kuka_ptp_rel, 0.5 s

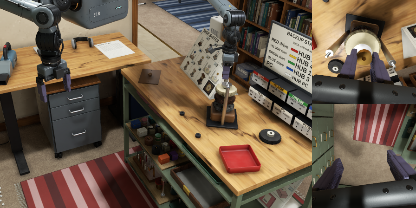R joints 16 110 -20 130 -75 12 125, 300 -462 394, 0 0 -100, 0 100 0, 94. L joints 84 45 -96 77 -78 -2 156, 550 337 260, 1 0 -100, -56 83 0, 31. Torso joints 674. Base. Camera 1325 -1101 1099, -54 64 -54, 75 66 3

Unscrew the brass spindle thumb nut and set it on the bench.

R: PTP_REL {A1 -0.09, A2 -0.04, A3 0.43, A4 -0.02, A5 -0.21, A6 0.18, A7 0.09}
L: PTP_REL {A1 2.28, A2 3.23, A3 -13.36, A4 19.01, A5 10.61, A6 -3.56, A7 -41.32}
L: GRIP(0.0)
SET_torso({t1 -1.5})
